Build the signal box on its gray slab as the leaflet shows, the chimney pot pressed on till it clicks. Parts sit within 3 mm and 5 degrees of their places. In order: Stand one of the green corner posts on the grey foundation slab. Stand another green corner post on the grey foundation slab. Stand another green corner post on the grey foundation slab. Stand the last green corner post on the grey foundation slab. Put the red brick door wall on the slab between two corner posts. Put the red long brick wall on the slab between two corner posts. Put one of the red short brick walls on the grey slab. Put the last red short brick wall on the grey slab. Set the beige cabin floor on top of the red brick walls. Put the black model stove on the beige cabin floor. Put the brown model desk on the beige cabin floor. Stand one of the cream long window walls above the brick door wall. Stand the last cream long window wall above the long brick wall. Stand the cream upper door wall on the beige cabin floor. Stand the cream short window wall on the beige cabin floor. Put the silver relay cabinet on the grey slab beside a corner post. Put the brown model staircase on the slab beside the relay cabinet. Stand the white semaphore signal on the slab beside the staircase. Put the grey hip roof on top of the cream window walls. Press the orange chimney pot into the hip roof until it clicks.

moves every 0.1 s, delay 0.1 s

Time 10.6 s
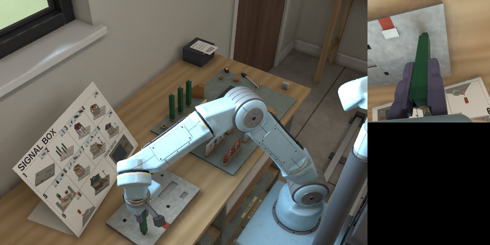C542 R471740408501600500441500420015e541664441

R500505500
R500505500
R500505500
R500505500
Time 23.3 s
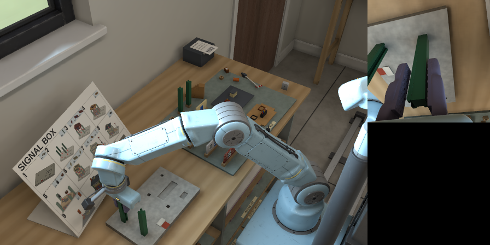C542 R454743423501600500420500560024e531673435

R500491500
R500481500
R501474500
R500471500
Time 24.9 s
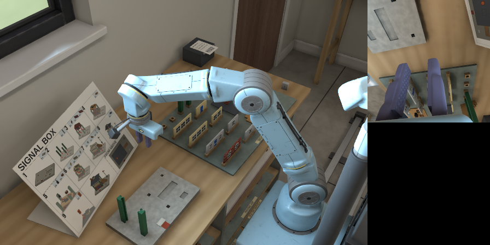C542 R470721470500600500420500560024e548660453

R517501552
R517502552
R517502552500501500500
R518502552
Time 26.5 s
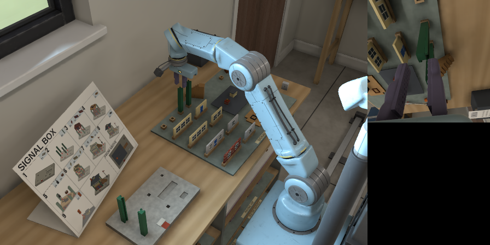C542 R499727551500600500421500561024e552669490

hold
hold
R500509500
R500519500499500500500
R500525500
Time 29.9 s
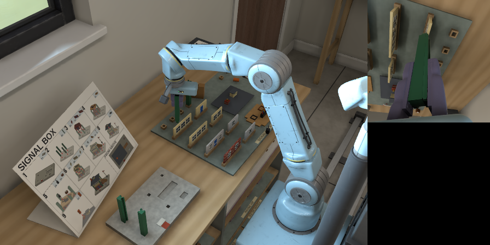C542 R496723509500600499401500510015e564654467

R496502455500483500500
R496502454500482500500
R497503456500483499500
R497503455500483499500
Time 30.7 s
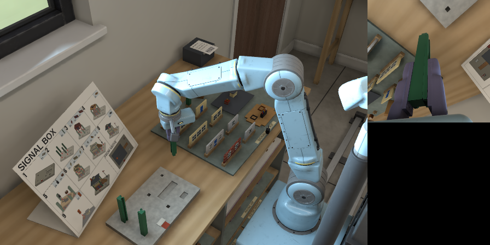C542 R493725472501600500408501461015e568651456

R497502455500483500500
R497503455500482500500
R497504455499483500500
R497507455499483500500
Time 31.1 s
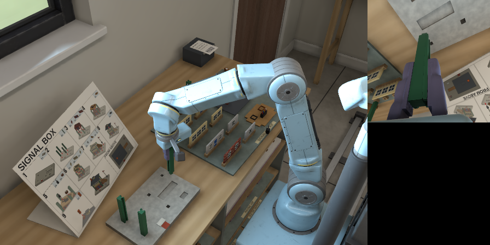C542 R491726452501600500422501438015e567651452

R497516460500484500500
R497525466500487500500
R498526479500492500500
R499520492
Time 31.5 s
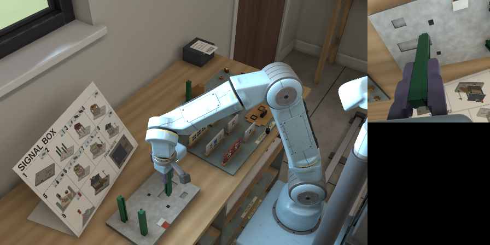C542 R489734434501600500439501421015e561653448

R500511499
hold
R501500500
hold
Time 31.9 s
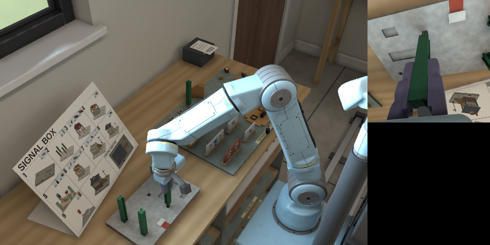C542 R489739433501600500440501420015e560653448

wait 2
R500501500
R500503500500499500500
R500505500
R500505500
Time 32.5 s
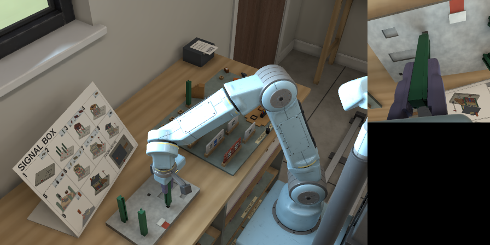C542 R489739433501600500441501419015e560653448

R500505500
R500505500
R500505500
R500506500
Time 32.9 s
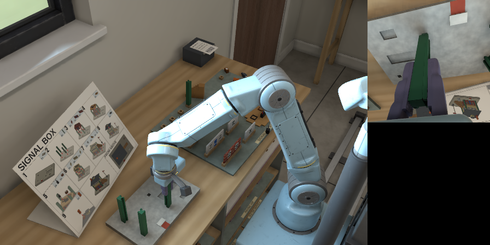C542 R489742433501600500441501419015e559654448

R500505500
R500505500
hold
R500501500
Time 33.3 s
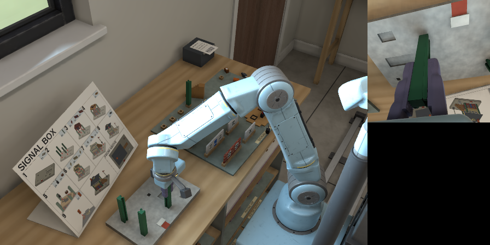C542 R489744433501600500441501419015e558654448

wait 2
R500501500499500500510
R500501500499500500509
R500501499500500500500
hold
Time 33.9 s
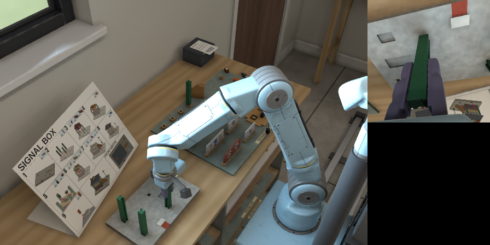C542 R489744433501600499441500419022e558654449

hold
R499499499
hold
hold
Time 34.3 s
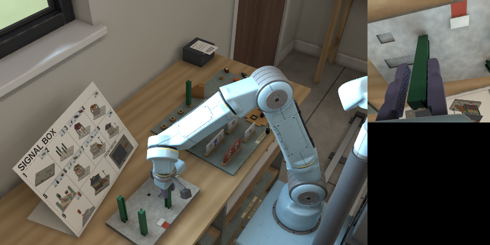C542 R489744432501600500441500419024e558654448

hold
R500491500
R500482500
R500476500
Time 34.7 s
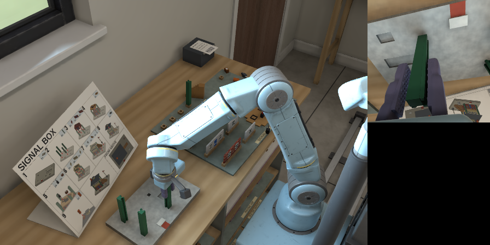C542 R489741432501600500441500419024e559654448

R500474501
R500470504
R501470510
R503477526
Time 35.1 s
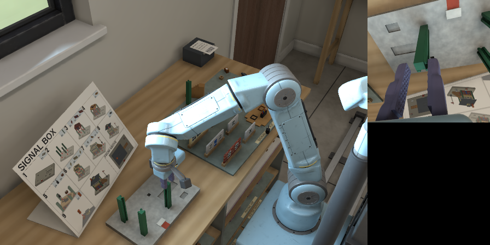C542 R489729433501600500441500419024e564652448

R506486542500501500500
R507493551
R507497552
R507499552
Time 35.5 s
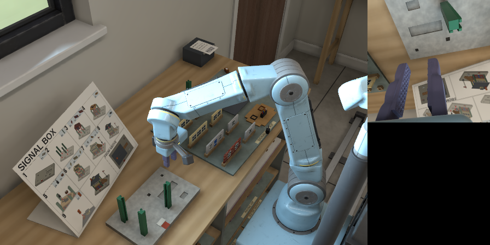C542 R491724449501600499440500420024e569650451

R507499553
R507498552
R507498552501501500500
R507498551
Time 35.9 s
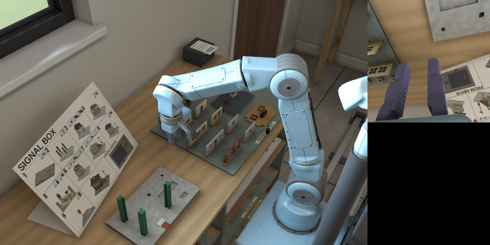C542 R495723474501600499440500420024e571650458

R507499552
R507499552
R508498552
R508498552e496506523
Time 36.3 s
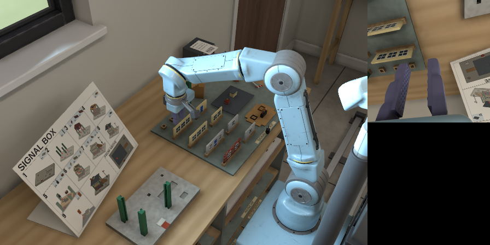C542 R498722494501600500440500420024e570651463

R507499552
R507499552500501500500
R507499552
R508498552
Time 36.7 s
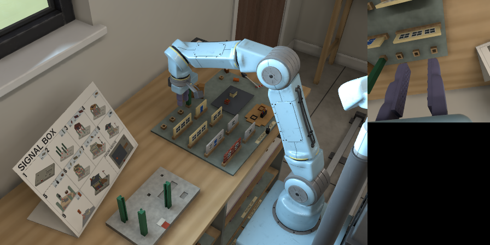C542 R501721517501600500439500421024e568655473

R508499552
R507499552501501501500
R507500552
R507504549
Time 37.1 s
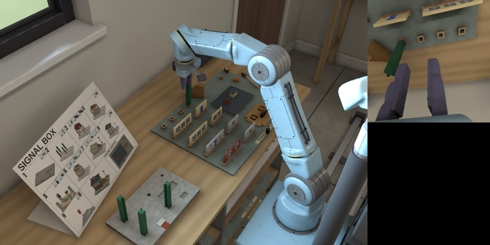C542 R505721542500600500439500421024e563663488

R506510543
R504515528
R502516512
R500510503
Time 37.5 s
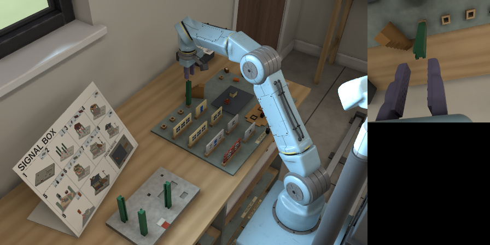C542 R508725558500600500439500421024e561669497

hold
hold
hold
R500509500
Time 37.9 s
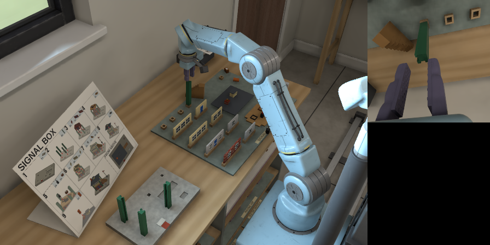C542 R508727558500600500438500421024e561669497

R500518500
R499525500
R500527500499500499500
R500525500
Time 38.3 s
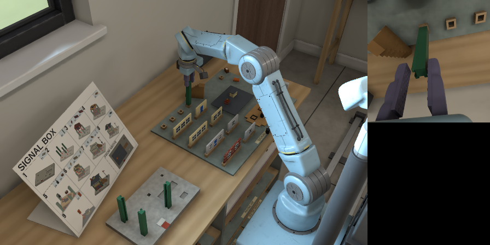C542 R508735558500600500438500421024e561670498

R500520500
R501511500
R501504502
hold
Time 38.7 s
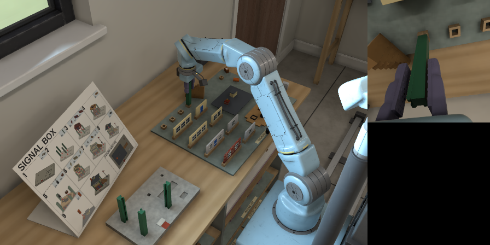C542 R508742558501600499438500421024e560672500

hold
R500499500500500500484
hold
hold
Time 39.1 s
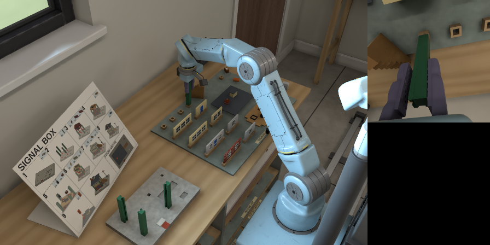C542 R508742559501600499438500421017e560672500

hold
hold
hold
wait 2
R500491500
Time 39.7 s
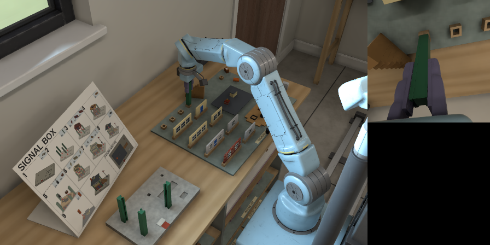C542 R508742559501600499438500421015e560672500

R500481499
R499469495501497501500
R497462490500491500500
R494463478500482500500
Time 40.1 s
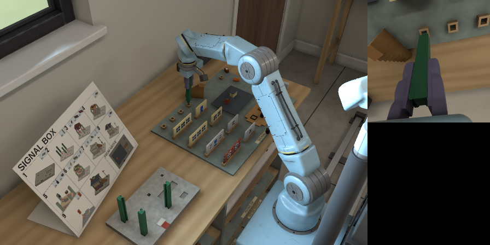C542 R508732557500600500441500419015e561669497

R491472468500474500500
R490483463500470500500
R488492461500468500500
R488498462500469500500
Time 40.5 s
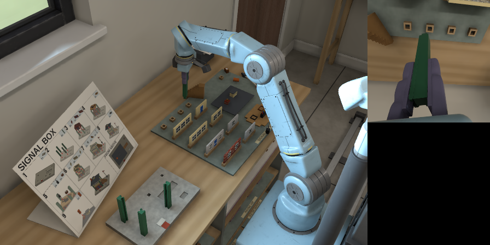C542 R504722543500600500478500403015e564662488

R489500462500469500500
R489502462500468500500
R489502461500468500500
R489502461500469500500
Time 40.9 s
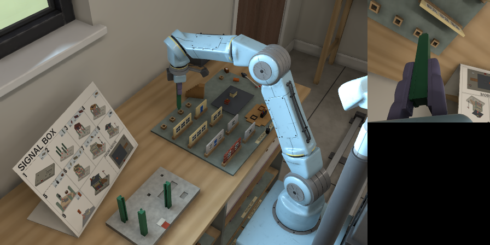C542 R499722526501600500526500403015e566659482

R489502462500469500500
R489502461500469500500
R489502462500469500500
R489502462500469500500
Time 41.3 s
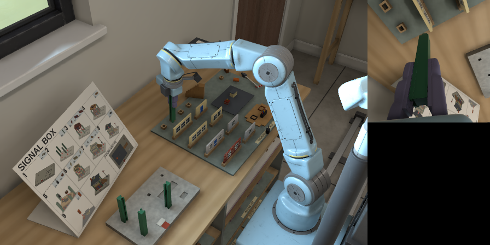C542 R494723512500600501563500422015e566657478

R489502462500469500500
R488502461500469500500
R488502461500469500500
R489502461499469500500
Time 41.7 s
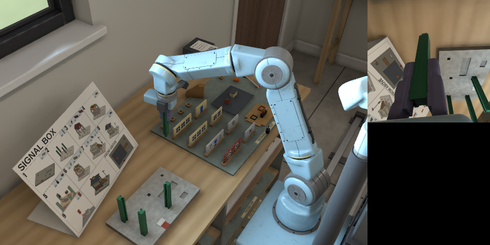C542 R489724495500600501592500460015e565656474

R489502461500469500500
R489502462500469500500e493503499
R488502460500468500500
R489502462500468500500
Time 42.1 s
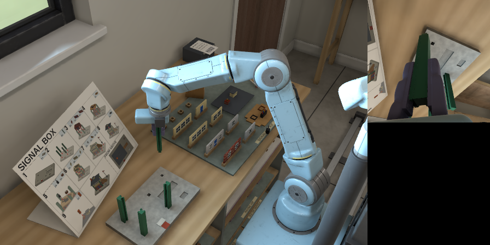C542 R484725478500600501600500507015e563656472

R489502462500469500500
R489504461499469500500
R489507462500470500500
R490515464500471500500
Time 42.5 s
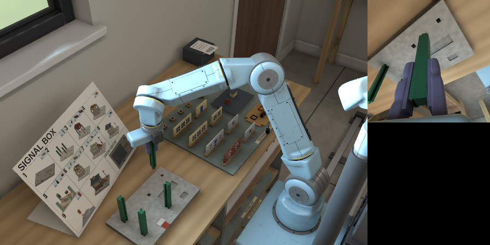C542 R478726461500600501585500553015e557658471

R491524467500474500500
R494525481500485500500
R497521492499494500500
R500512499
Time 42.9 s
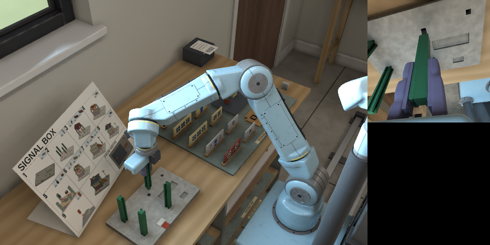C542 R475735448500600501561499580015e550662470

R500503500
hold
hold
hold
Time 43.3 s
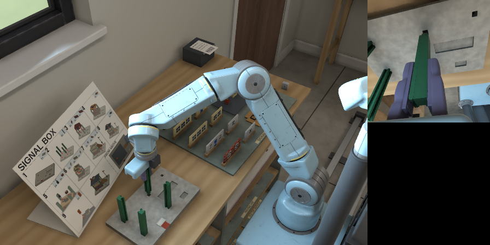C542 R474738448500600500560500580015e549663471

R500500500
R500502500
R500505500500499500500
R500506500
R500505500
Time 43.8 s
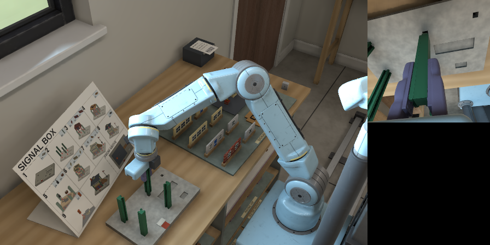C542 R474740448500600500559500581015e548664471

R500505500
R500506500
R500506500
R500505500
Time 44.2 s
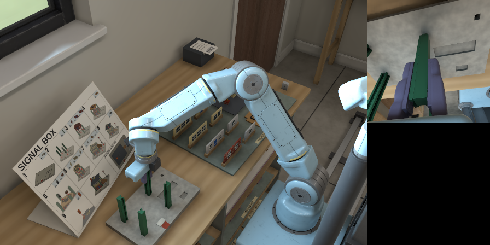C542 R474742448500600500559500581015e547664472

R500505500
R500505500
hold
hold
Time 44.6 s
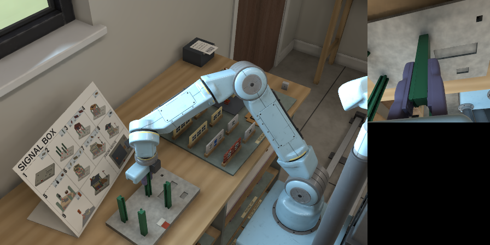C542 R474744448500600500559500581015e547665472

R500501500500500500510
R500501500500500500509
hold
hold
hold
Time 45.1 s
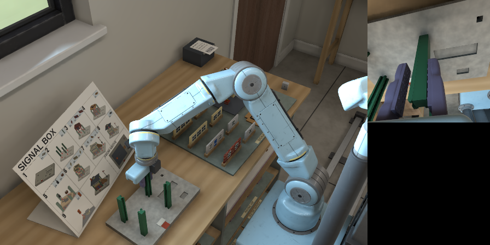C542 R474744448500600500559500581024e547665472

hold
R501499501
hold
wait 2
R500492500
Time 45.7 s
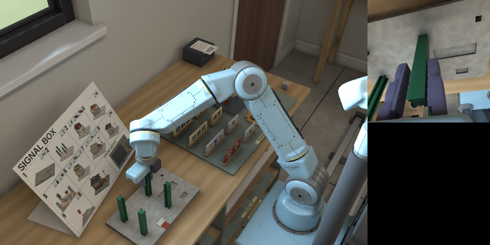C542 R475744448500600500559500581024e547664472

R500482500
R501475500
R501473501500501500500
R503471503500503500500
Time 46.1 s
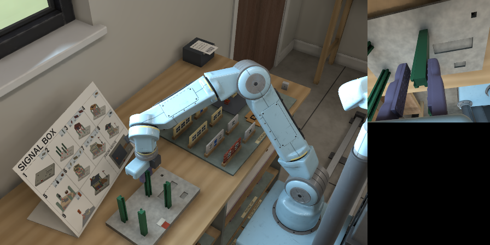C542 R475736448500600500559500581024e551662470

R508472507500506500489
R520483519500515500500
R532497530500524499500
R538505536500528499500
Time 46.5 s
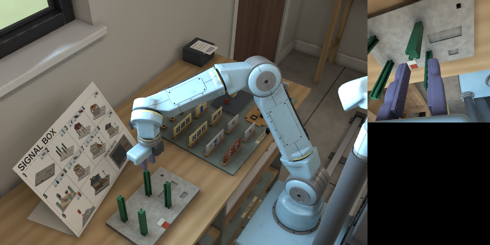C542 R479727452499600501568500573024e557658469

R538509535500528500500
R537510535500529500500
R537510535500529500500
R537510535500528499500
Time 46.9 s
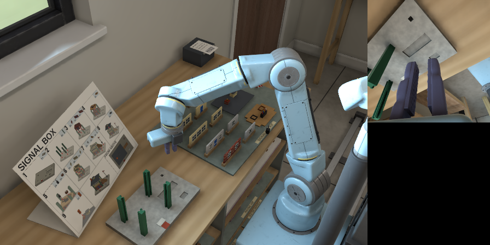C542 R498730469500600500595500532013e576650465

R538510535500528499500
R537511535500528500500
R538511535500528500500
R538510535500528499500
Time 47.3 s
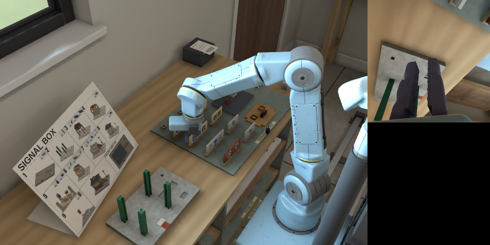C542 R515735484500600500599500489013e585647460

R537510535500528499500
R536510534501527500500
R533511530501525500500
R523513521500517500500
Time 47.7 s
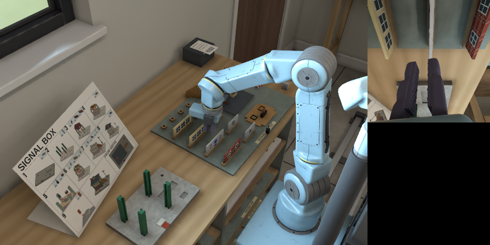C542 R532740499500600500586500449013e589647460

R511514511500509500500
R504509504
hold
R500501500
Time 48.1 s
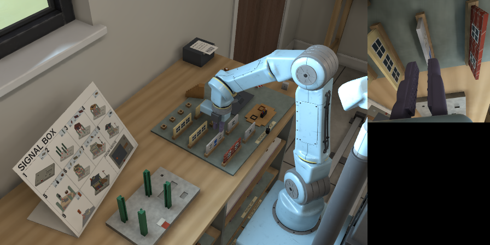C542 R536744503500600500579500438013e589647462

R500500500
hold
hold
R500508500
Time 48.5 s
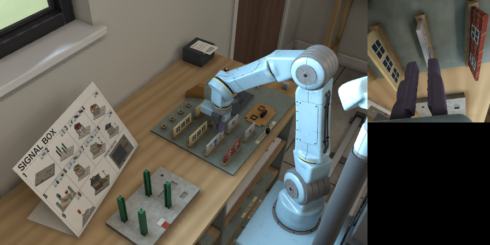C542 R536744503500600500579500438013e589647462

R500517500
R500520501
R500518500
R499510501
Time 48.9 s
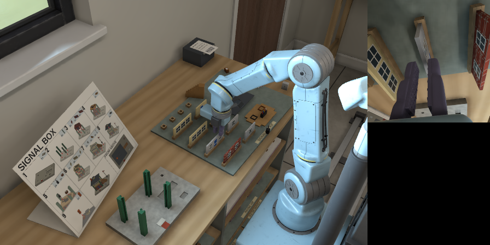C542 R536751503500600500579500438013e586648466

R498504501
hold
hold
R500499500500500500487
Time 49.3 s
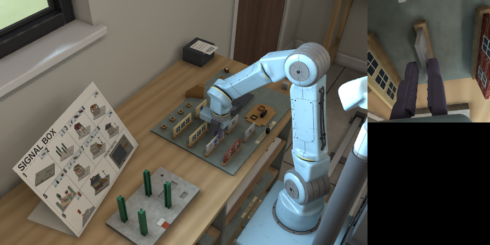C542 R536753504500600500579500438013e586649468

hold
hold
hold
hold
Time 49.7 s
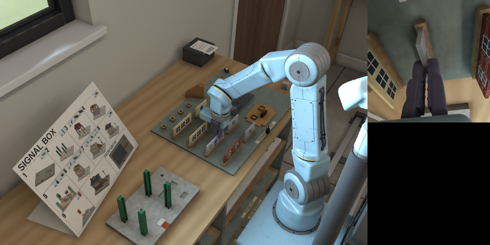C542 R536753504500600500579500438004e586649467

hold
hold
hold
R500492500
R500482500
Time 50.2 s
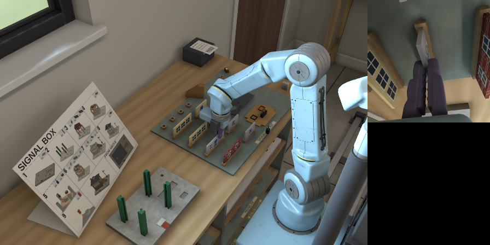C542 R536751504500600500579500438004e586648467

R499470497
R496463493
R490461485
R485463477
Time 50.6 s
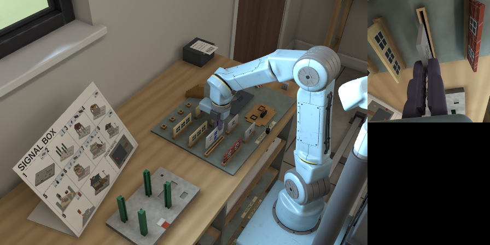C542 R534737500500600500579500438004e590646457

R479468468
R476476462
R474483459
R474486458500499500500
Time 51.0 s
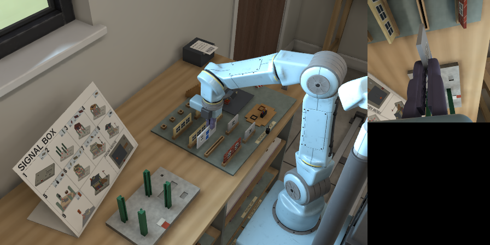C542 R525726487500600500579500438004e591646451

R473487458
R473488458
R473488458
R473488458
